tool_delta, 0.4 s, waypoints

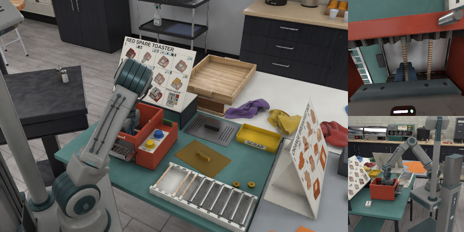R -195 832 1014, 1 100 -1, 45 0 89, 9. Base. Camera 913, 0 58 82, 100 0 0

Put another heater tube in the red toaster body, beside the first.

R500500513500500500515 B500500500
